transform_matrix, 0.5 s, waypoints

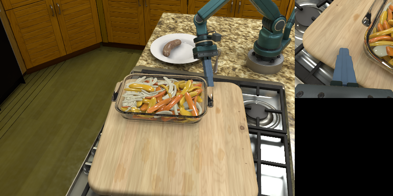R 61 350 80, -51 42 -75, 51 85 13, 0. Camera -355 1139 770, 52 -56 -65, -76 -65 -5
matrix: -0.690 0.511 -0.512 0.061 0.316 0.850 0.422 0.350 0.651 0.129 -0.748 0.080; gripper: 0.000

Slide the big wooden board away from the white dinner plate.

matrix: -0.664 0.550 -0.506 0.066 0.351 0.827 0.438 0.360 0.660 0.113 -0.743 0.088
